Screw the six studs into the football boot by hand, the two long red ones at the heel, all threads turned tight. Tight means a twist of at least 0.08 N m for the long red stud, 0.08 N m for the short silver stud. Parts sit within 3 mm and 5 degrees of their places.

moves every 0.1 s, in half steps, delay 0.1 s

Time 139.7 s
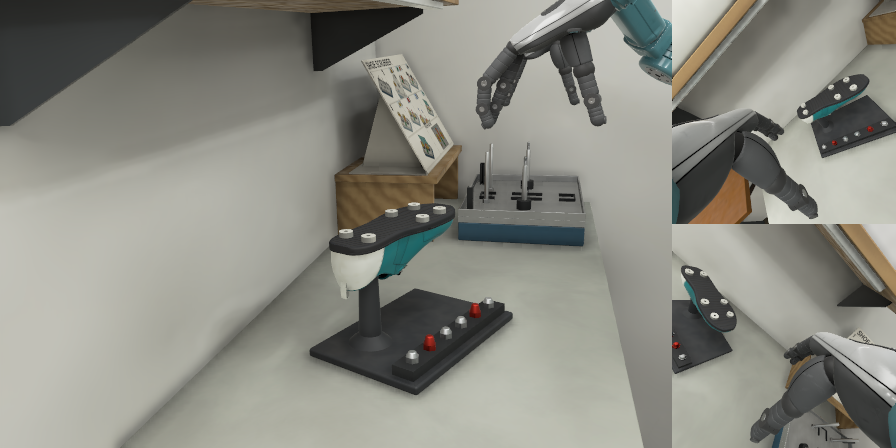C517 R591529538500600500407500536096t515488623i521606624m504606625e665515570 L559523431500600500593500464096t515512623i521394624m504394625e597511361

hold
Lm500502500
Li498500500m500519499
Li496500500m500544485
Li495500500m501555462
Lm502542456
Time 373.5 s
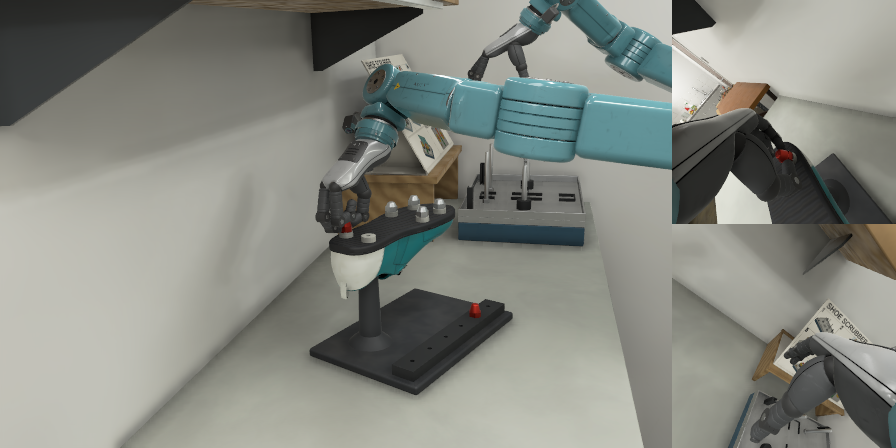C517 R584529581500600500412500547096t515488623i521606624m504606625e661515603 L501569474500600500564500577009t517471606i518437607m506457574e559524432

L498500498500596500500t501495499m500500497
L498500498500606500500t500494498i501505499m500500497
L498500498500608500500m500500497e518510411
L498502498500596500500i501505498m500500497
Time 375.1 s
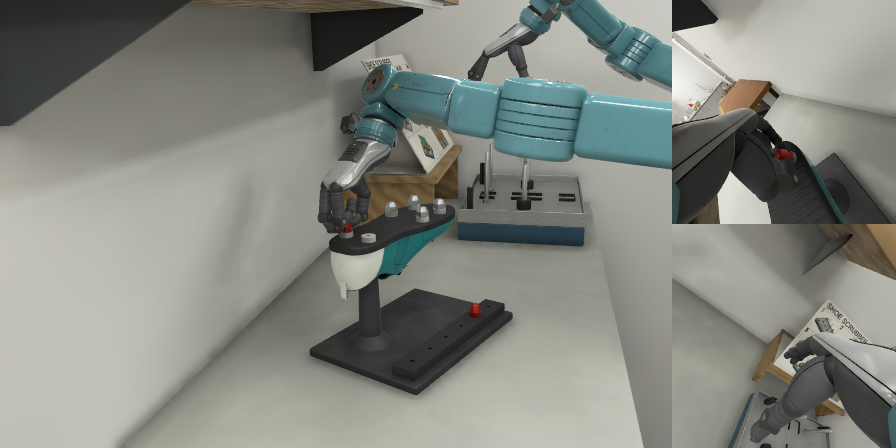C517 R584529581500600500412500547096t515488623i521606624m504606625e661515603 L502569474500600500559500581005t517469606i518439607m507456571e559524434

Lm500500497
Lm500500497
L500500498500516500500t501492496i501508496m500500497
L500502498500548500500t501487494i502512493m500500497
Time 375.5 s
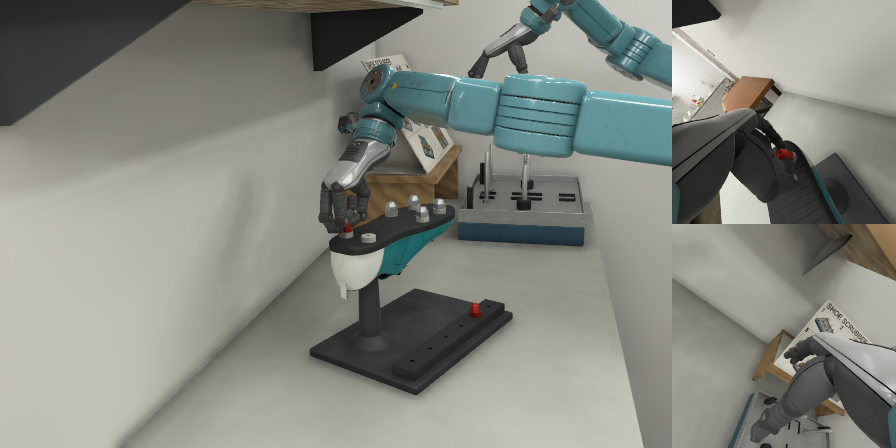C517 R584529581500600500412500547096t515488623i521606624m504606625e661515603 L502569474500600500558500582005t518468606i519439608m507457567e559524435

L498502498500572500500
L497502496500584500500t501487494i502513493m500499498
L498502498500586500500e511504417
L498502498500586500500m500499499
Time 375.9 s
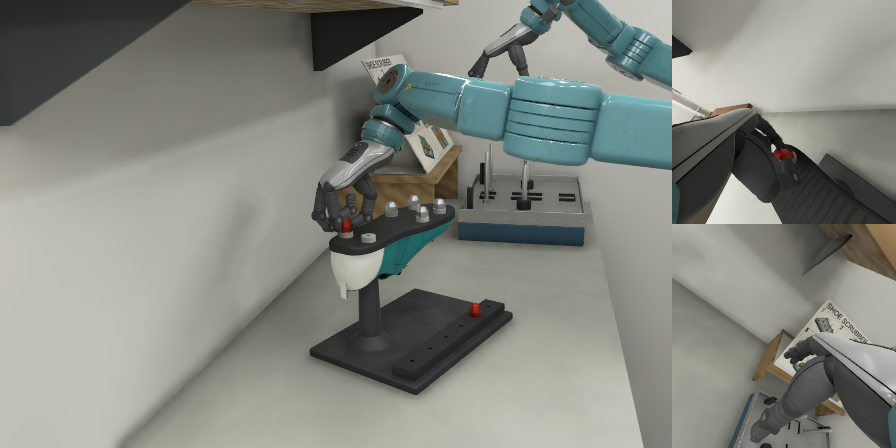C517 R584529581500600500412500547096t515488623i521606624m504606625e662515603 L502569474500600500587500549005t518468606i518439608m507457564e559524422

L498502498500580500500
L498502498500572500500
L498502498500562500500t500488494i502512493m500499499
L498502498500554500500i503512494e510506468
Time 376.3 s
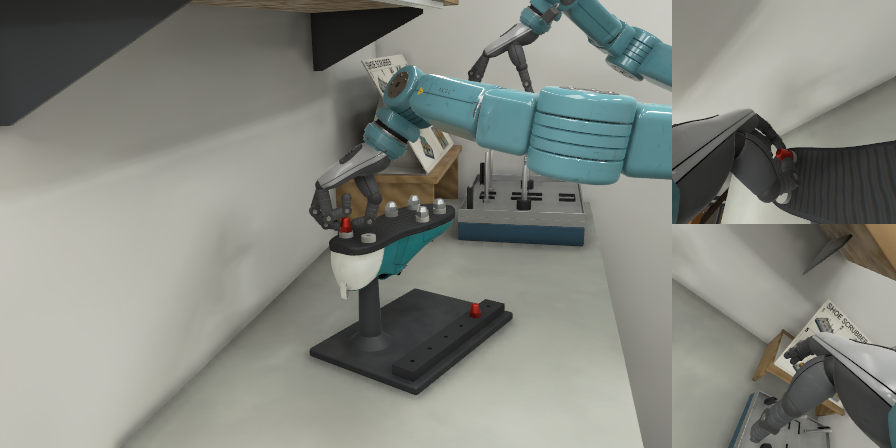C517 R584529581500600500412500547096t515488623i521606624m504606625e662515603 L501569474500600500600500495005t519468606i518440608m507456564e562526409

L498502498500550500500i502511494
L496502501500544500500t499489495
L498502500500538500500
L498502500500532500500
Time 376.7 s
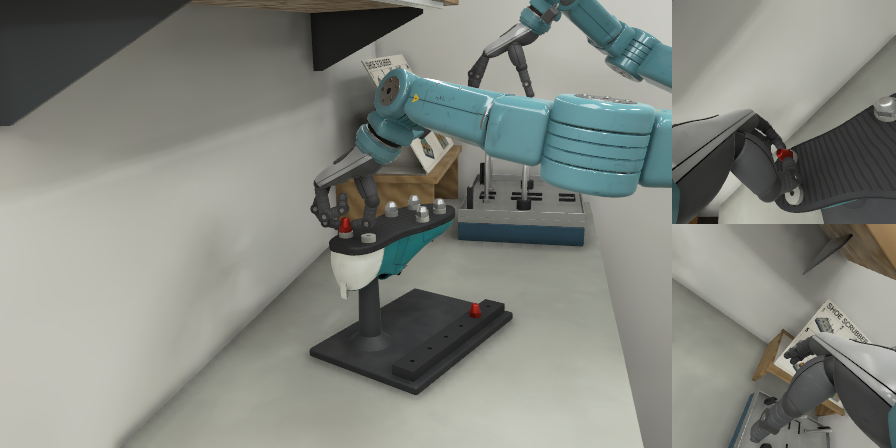C517 R584529581500600500412500547096t515488623i521606624m504606625e661515603 L501569474500600500592500461006t520468607i518439608m507455563e563527403

L498502500500524500500
Lt496489495
hold
hold
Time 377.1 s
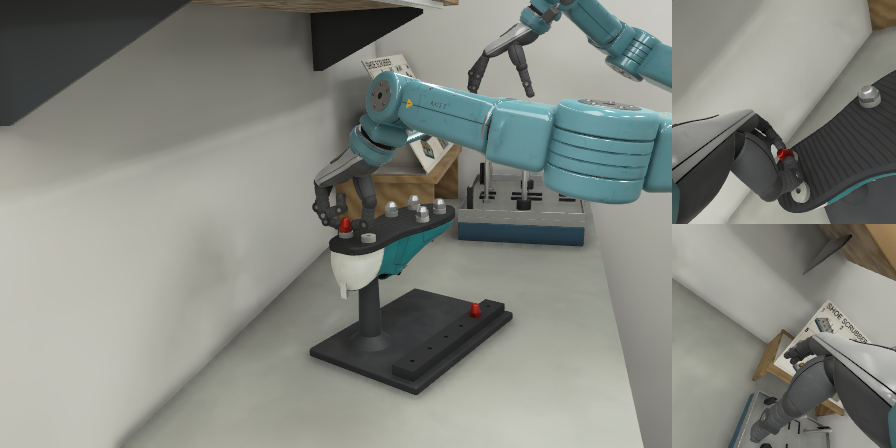C517 R584529581500600500412500547096t515488623i521606624m504606625e661515603 L501569474500600500585500447006t522468607i518439608m507455563e564528402

Lt497494497i501506497
Lt500499500i500501500
Lt500501500i500499500
Lt500502500i500498500
Lt500503501i500497500
Lt500504501i500497500
Lt498506501i499494500m500501504
Lt496503499m500501506
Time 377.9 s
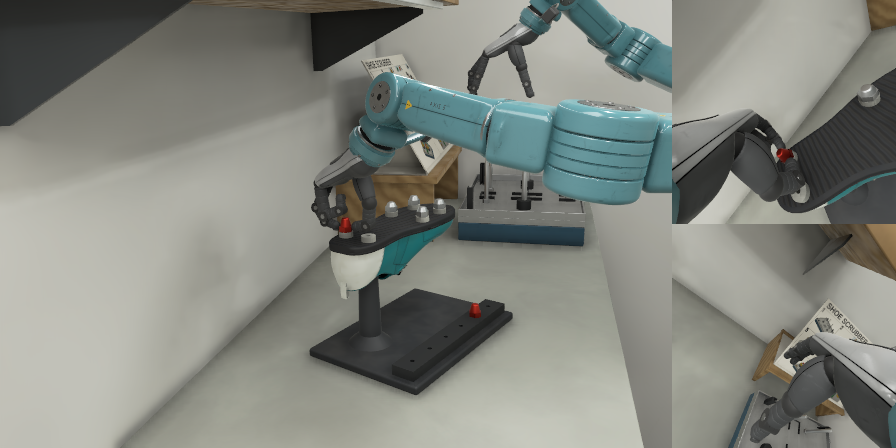C517 R584529581500600500412500547096t515488623i521606624m504606625e661515603 L501569474500600500584500446011t522472608i518436608m507455563e564529402

hold
Lt497499499m500500506
Li500500499m500500505
Lm500501505
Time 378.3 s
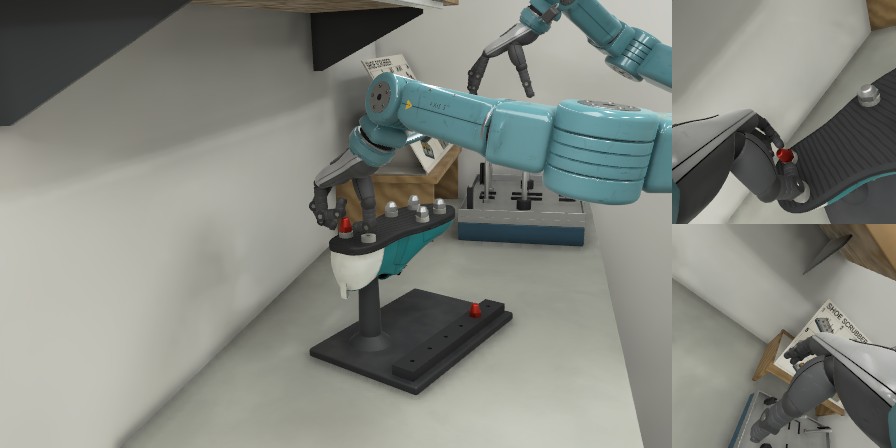C517 R584529581500600500412500547096t515488623i521606624m504606625e661515603 L501569474500600500584500446016t518475607i517431608m506456569e564529402

hold
hold
L500490500i500501500
L502480500t500503500i500497500
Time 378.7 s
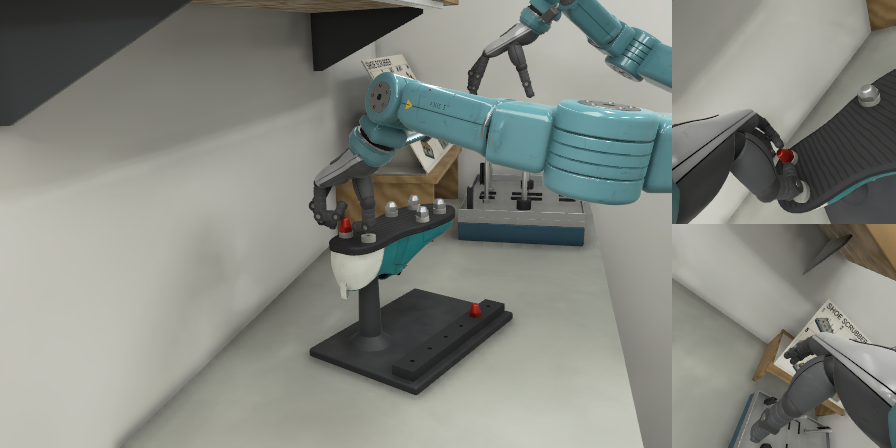C517 R584529581500600500412500547096t515488623i521606624m504606625e661515603 L501569474500600500584500446015t517474607i517432607m506457574e564529402

L506464499t499503500
L514458497
L539466493500498500500e514484475
L571482487500496500500t500501500e522488457
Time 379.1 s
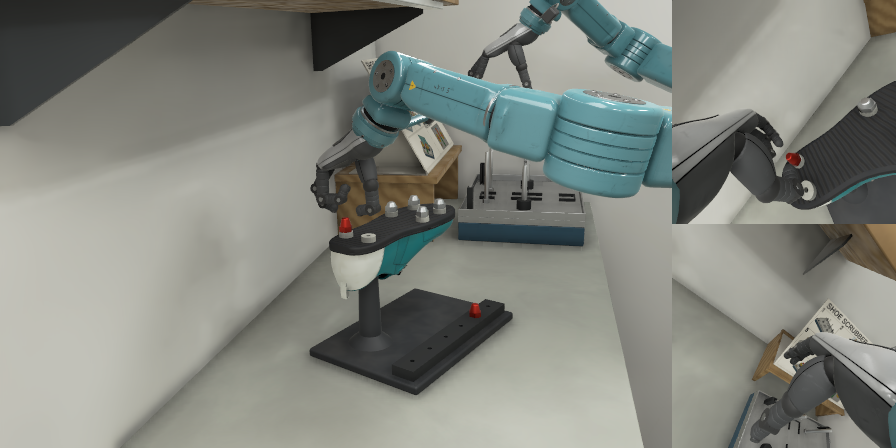C517 R584529581500600500412500547096t515488623i521606624m504606625e661515603 L503561473500600500584500447019t517477607i517429607m506457574e564527402

L594494482500492500500e529496446
L604498480502488500500e530502445
L608502480500486498500e530504452
L609506484500486498500e526502463
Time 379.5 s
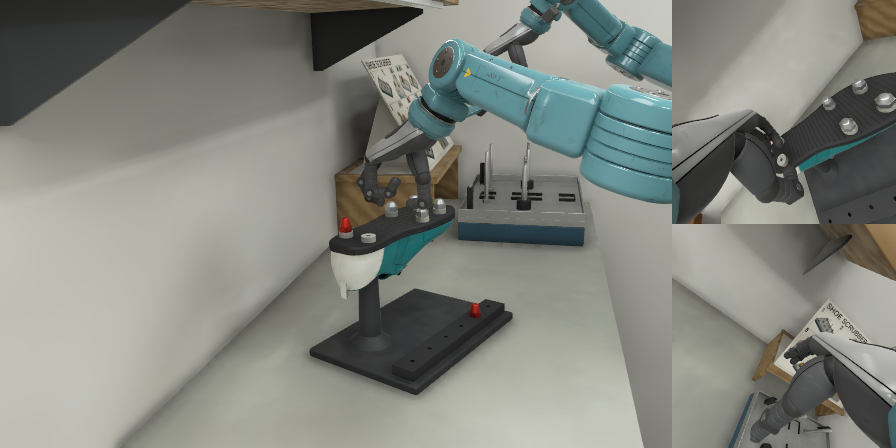C517 R584529581500600500412500547096t515488623i521606624m504606625e661515603 L522560470499600500588501452020t517478607i517429607m506457574e570525392

L607520494500484498500
L599540506500482498500
L578564524500480498500
L556582540500480498500t500497500i500503500
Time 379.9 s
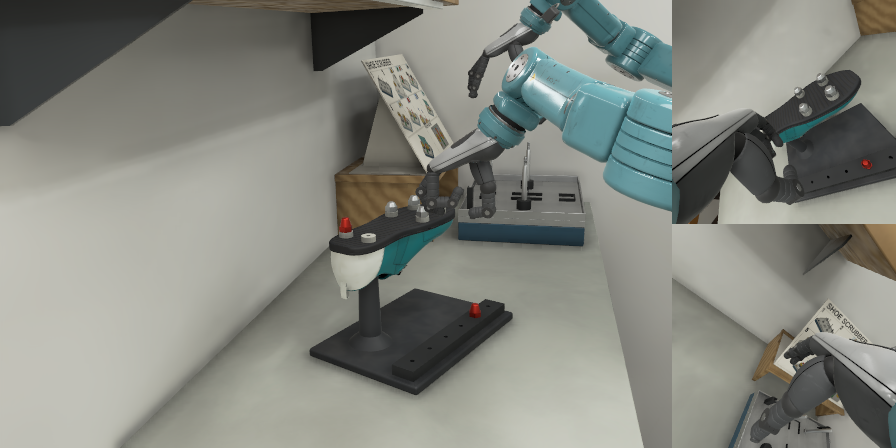C517 R584529581500600500412500547096t515488623i521606624m504606625e661515603 L543566469499600500593501463020t517478607i517429607m506457574e573526386

L542590549500482498500t500498499i500502499
L534594551500482498500t501493498i501506498m500500498e457520575
L527598548500482498500t500499500i500500501m499500500e460526581
L518598543500482500500t500496499i500504499m500500499e466536578
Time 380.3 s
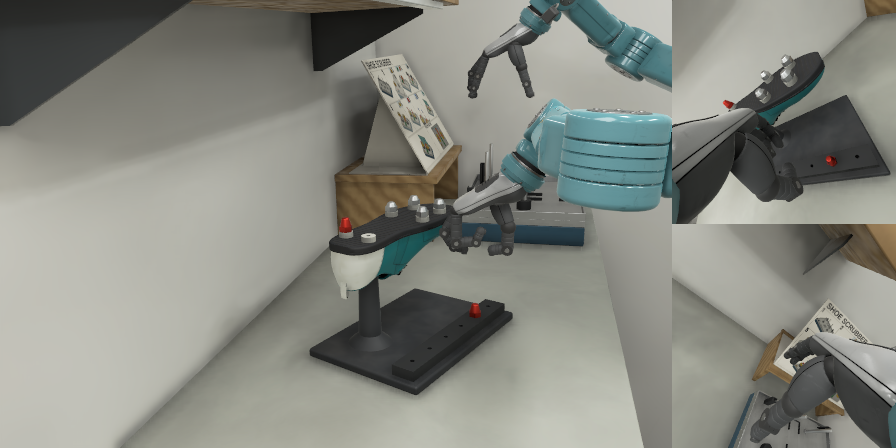C517 R584529581500600500412500547096t515488623i521606624m504606625e661515603 L552585479500600500597500476014t517473605i518433606m506457573e565530398

L506588533500484500500t500502501i500499501m500500501e477540559
L494574522502486500500t500499500i500503500e487538541
L492552512502490500500t500501501i499499501
L493532505500492500500i500499501
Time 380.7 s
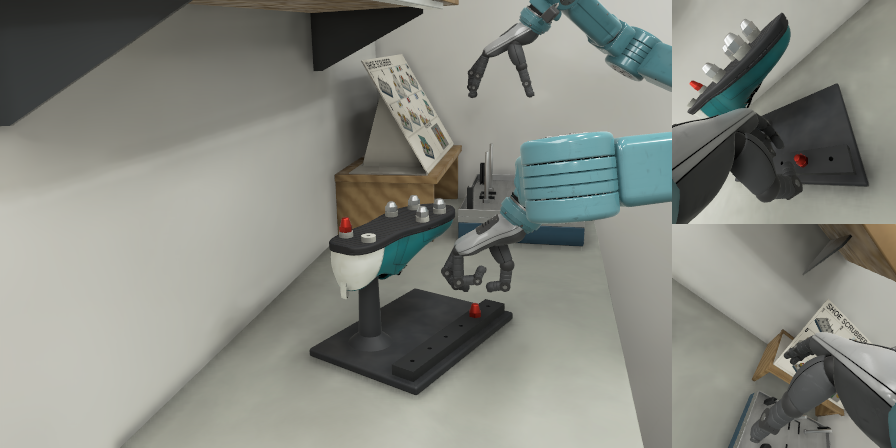C517 R584529581500600500412500547096t515488623i521606624m504606625e661514603 L553602485500600500599500487012t517473606i517434607m506457574e560537411

L494512503
L498504500
hold
hold
hold
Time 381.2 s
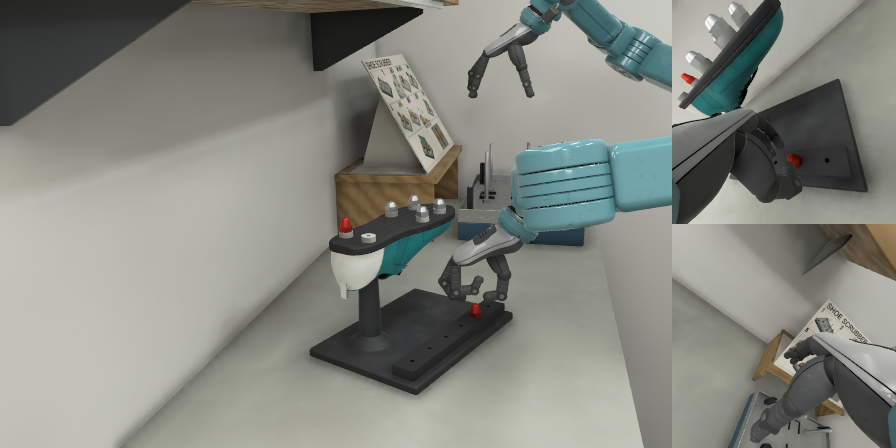C517 R584529581500600500412500547096t515488623i521606624m504606625e661515603 L552605485500600500599500490014t517473607i517432608m506457574e560540413

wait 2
L500508500
L500518500
L500526500
L500526502
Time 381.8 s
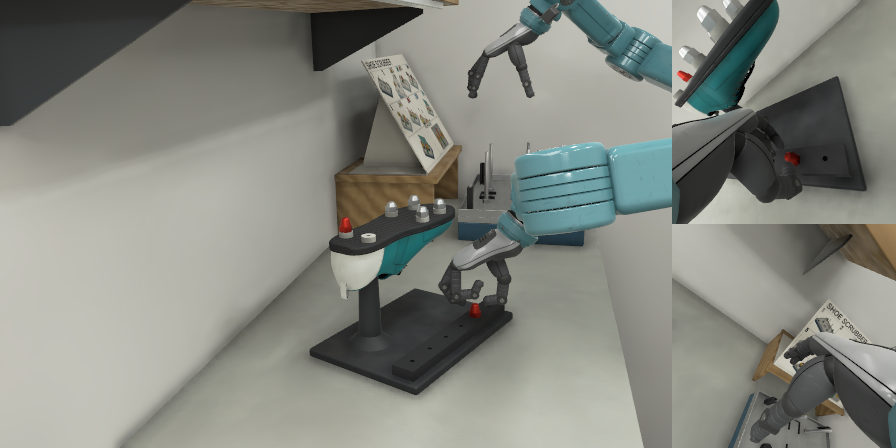C517 R584529581500600500412500547096t515488623i521606624m504606625e661515603 L552607485500600500599500490014t517473607i517432608m506457574e560541413

L500522500
L500516500
L498508500
L500504500
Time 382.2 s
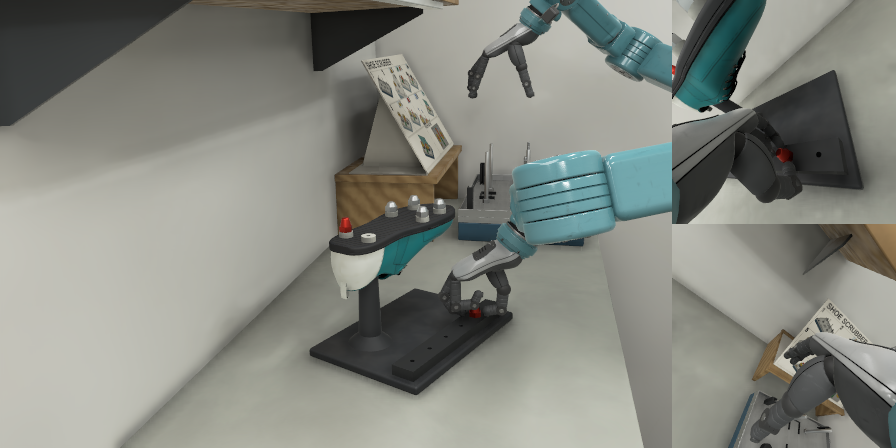C517 R584529581500600500412500547096t515488623i521606624m504606625e661515603 L552611486500600500599500490013t517473607i517433608m506457574e560543414

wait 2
Lt501497500i500503500
Lt501495500i500505500
hold
Li500505501
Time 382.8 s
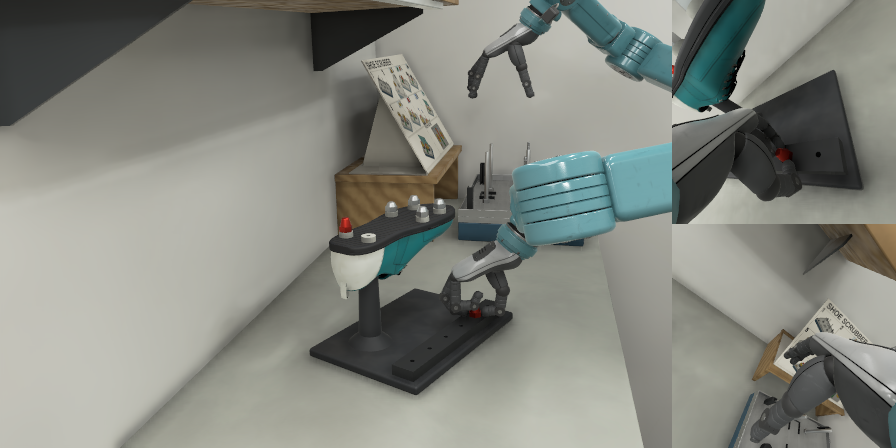C517 R584529581500600500412500547096t515488623i521606624m504606625e661515603 L552611486500600500599500490009t518470607i518436607m506457574e560544414

Li501504501
Li501505500
Lt500501499i500501499
L502502500500500500500t500499498i500503498m500500498
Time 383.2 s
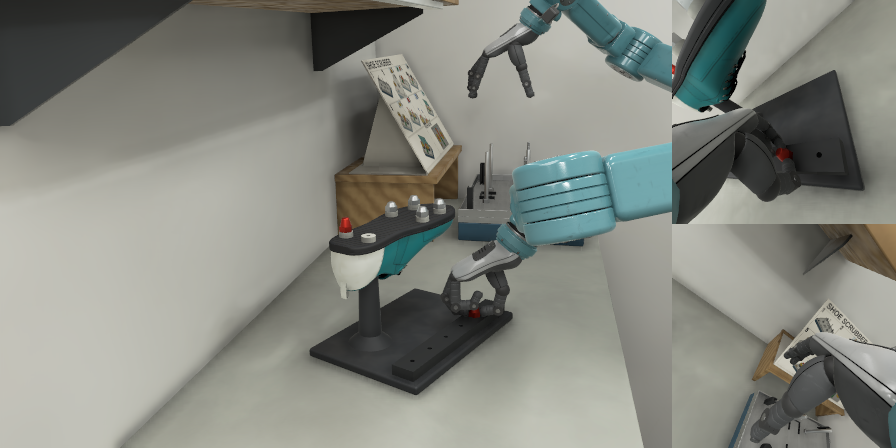C517 R584529581500600500412500547096t515488623i521606624m504606625e661515603 L552611485500600500599500490006t518469607i518439608m506457574e560544414

Lt500496497i500504497m500500497
Lm500500497
Lt500495499i501505498m500500497
Li501506498m500500497
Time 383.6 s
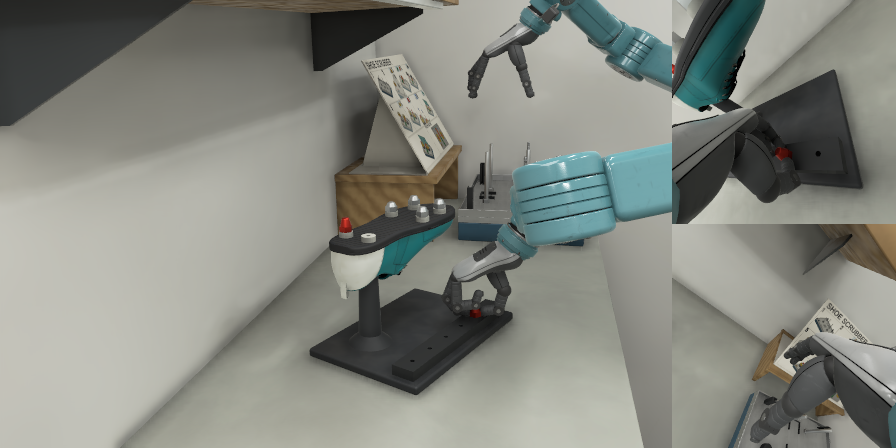C517 R584529581500600500412500547096t515488623i521606624m504606625e661515603 L552611485500600500599500490005t518468605i518439607m506457571e560544414

Lm500500497
Lm500500497
L500498500
L500494500m500500497
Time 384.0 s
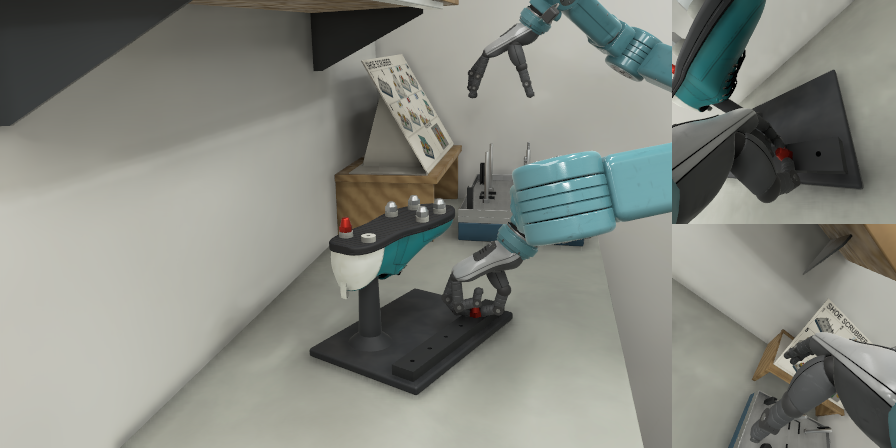C517 R584529581500600500412500547096t515488623i521606624m504606625e661515603 L552611485500600500599500490005t518468606i518439608m506457567e560544414

L498482500500498500500
L498468500
L499454492500492500500m500499498e500470498
L498442480500484500500
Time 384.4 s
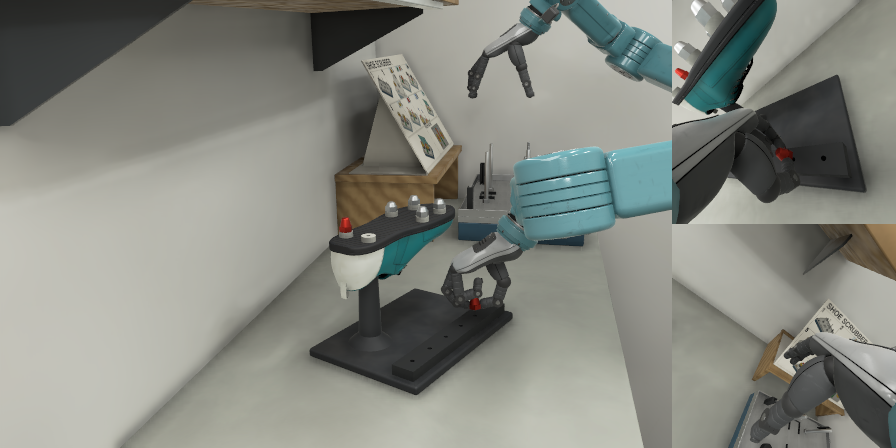C517 R584529581500600500412500547096t515488623i521606624m504606625e661515603 L552606485500600500600500491005t518468606i518439608m506457565e560542414

L496432466500478500500
L489422453500474500500
L483416450500468500500
L479412453500464500500
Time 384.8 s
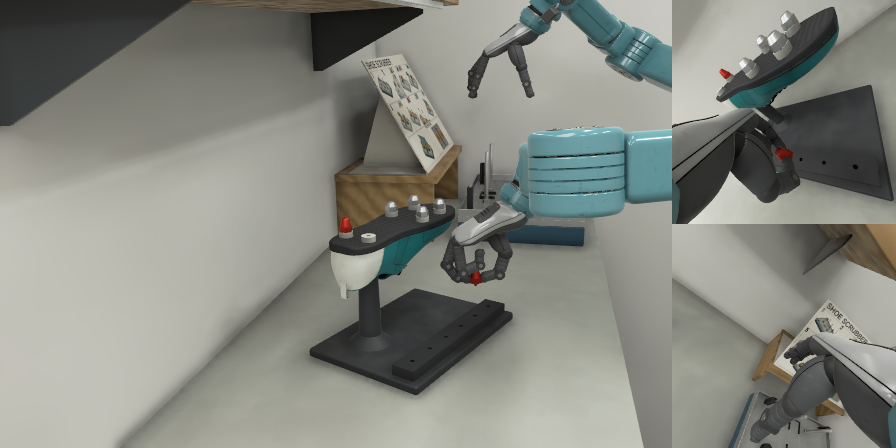C517 R584529581500600500412500547096t515488623i521606624m504606625e661515603 L550592478500600500600500508005t518468606i518439608m506456563e561535409

L476410458498462500500e509452484
L476410458498460498500e512434490
Re500498500 L468412461498458498500e517424493
L458418463500458500500e520422498
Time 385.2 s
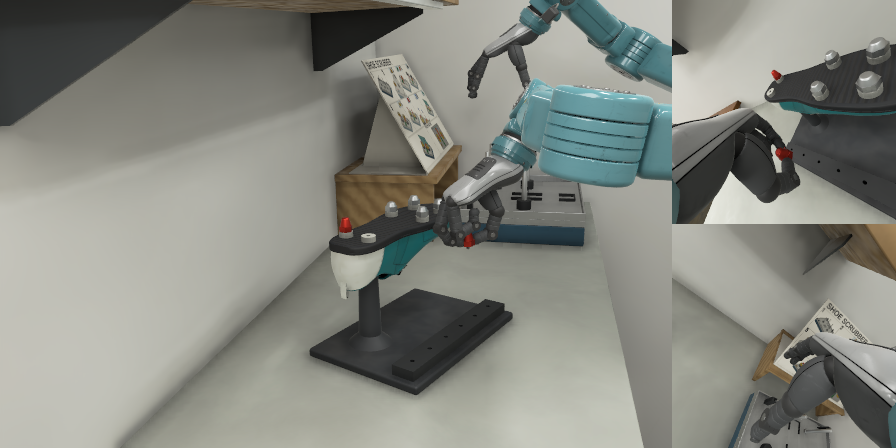C517 R584529581500600500412500547096t515488623i521606624m504606625e661515603 L545573468500600500594500535005t518468606i518439608m506456563e563525405

L442434472498458500500e518428507
L422454484498460500500e509442529
L406474497498460500500e497466547
L399492505500462502500e486488557
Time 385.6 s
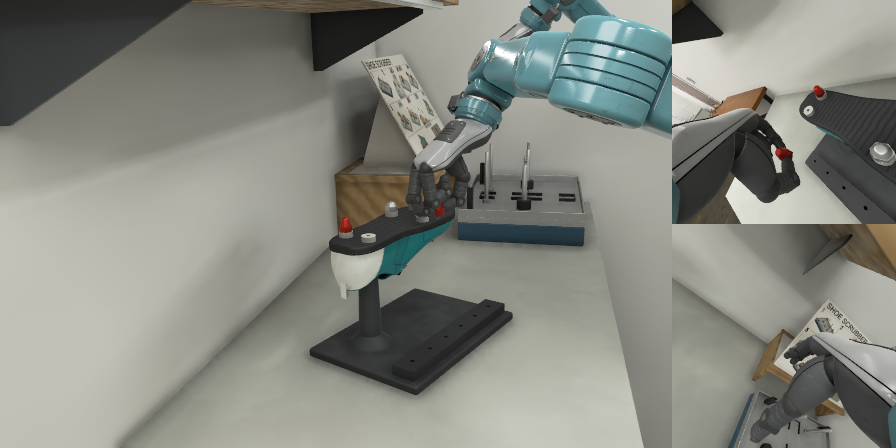C517 R584529581500600500412500547096t515488623i521606624m504606625e661515603 L532561464501600500579500561005t518468606i518439608m506456563e567511407

L404504510500466502500
L419510513498470502500
L441512513498474502500
L464512513500480502500
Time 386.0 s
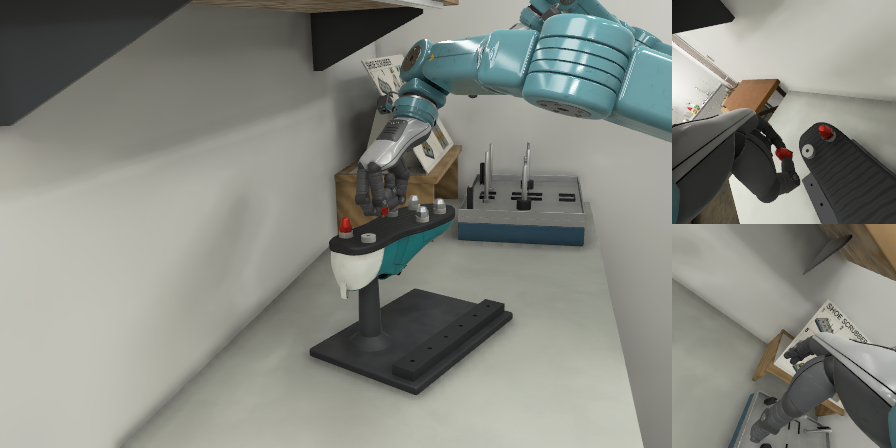C517 R584529581500600500412500547096t515488623i521606624m504606625e661515603 L514561466501600500562500579005t518468606i518439608m506456563e564510419

L481510508500486502500
hold
hold
hold
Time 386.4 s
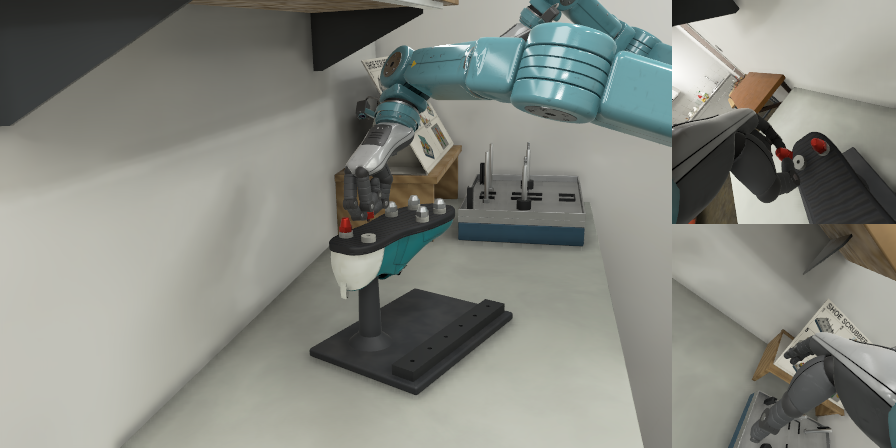C517 R584529581500600500412500547096t515488623i521606624m504606625e661515603 L510562467500600500555500584005t518468606i518439608m506456563e562512426

hold
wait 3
L500506502
L500514502
L498522500
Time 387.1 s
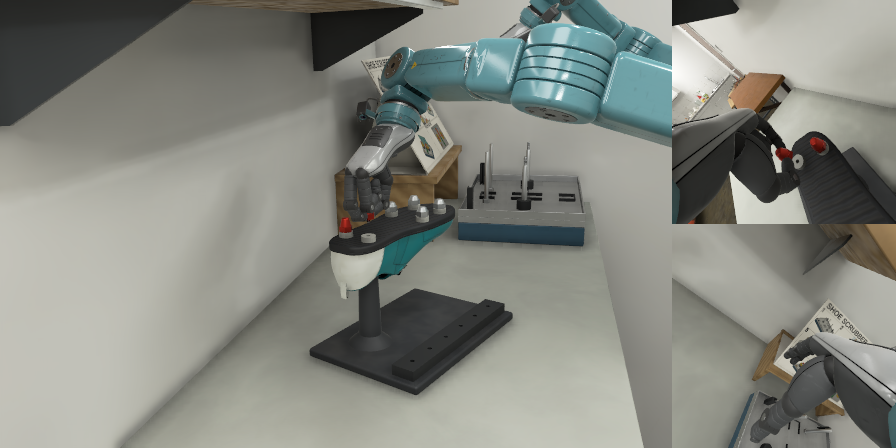C517 R584529581500600500412500547096t515488623i521606624m504606625e661515603 L510563467500600500555500583005t518468606i518439608m506456563e562512426

L498526500
L500526500
L500522500
L500516500
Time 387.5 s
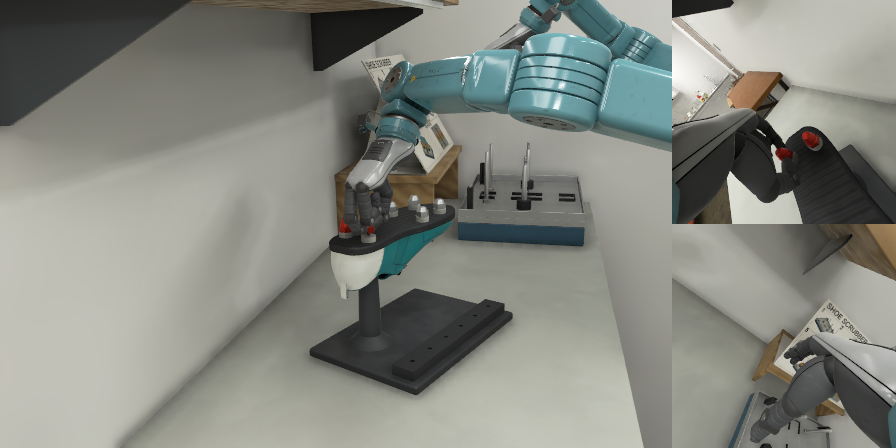C517 R584529581500600500412500547096t515488623i521606624m504606625e661515603 L510568467500600500555500584005t518468606i518439608m506456563e561514426

hold
L500506500
L500504500
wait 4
L500500500500500500500
hold
hold
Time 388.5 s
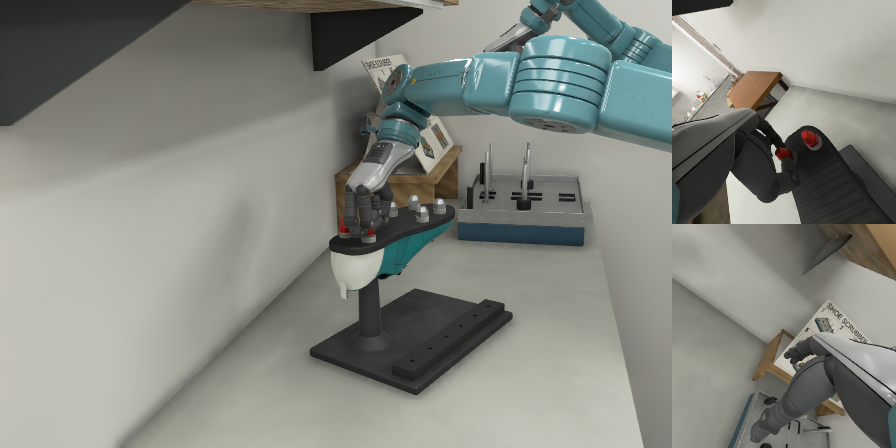C517 R584529581500600500412500547096t515488623i521606624m504606625e661515603 L510568467499600500555500583005t518468606i518439608m506456563e561515426

hold
L500502500t501498499i501504498
Lt500499500i500501500
L500504500500500498500t500501500i500499500
Lt500502500i500498500
Lt500503500i500497500
Lt500503500
Lt499505501i499495500m500501503
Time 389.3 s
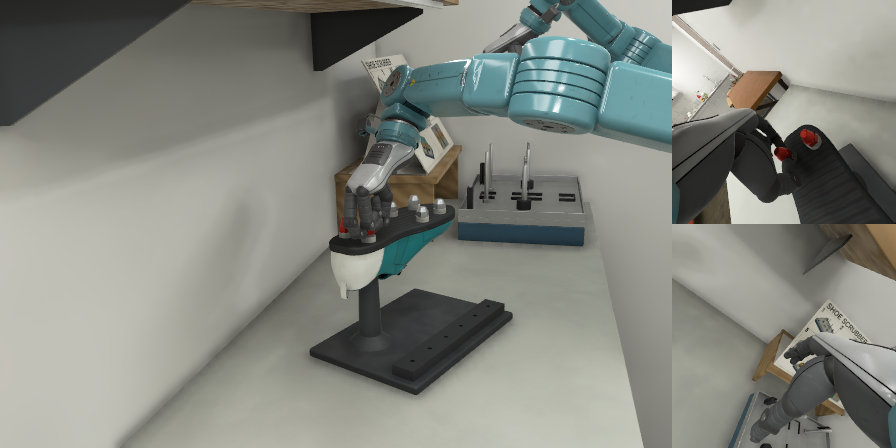C517 R584529581500600500412500547096t515488623i521606624m504606625e661515603 L510569467500600500555500583008t518470606i518437608m506456563e561515426

Lt499503500m500500506
Lm500501507
Lm500500506
Lm500500505
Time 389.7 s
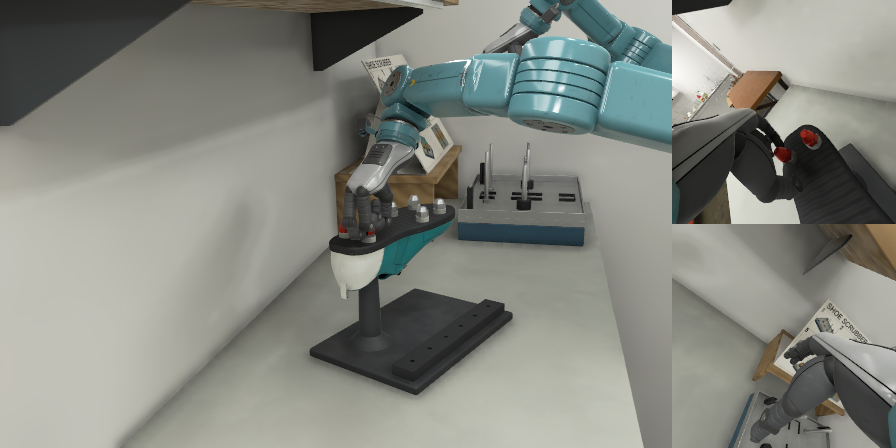C517 R584529581500600500412500547096t515488623i521606624m504606625e661515603 L510569467500600500555500583014t517474606i517433608m506456569e561515426

hold
L500496502t500502500i500498500m500500502
L498490502
L498482502t500504500i500497500
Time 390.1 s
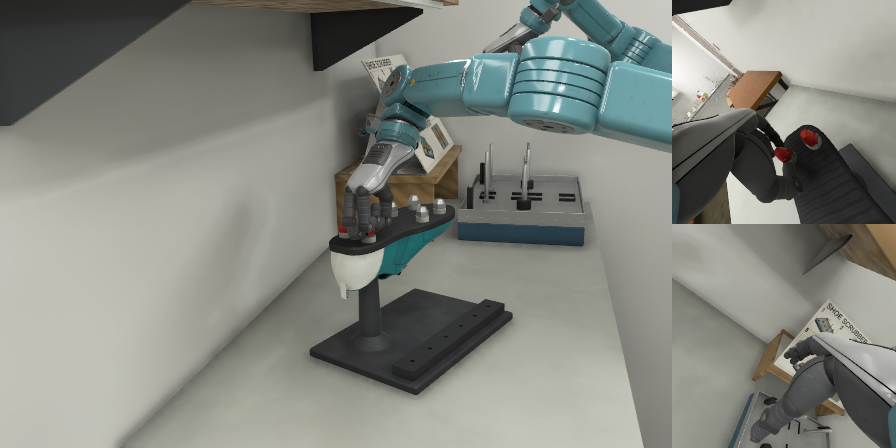C517 R584529581500600500412500547096t515488623i521606624m504606625e661515603 L510569467500600500555500584015t517474606i517432608m506456573e561515426

L498476500
L498476500
L498484500
hold
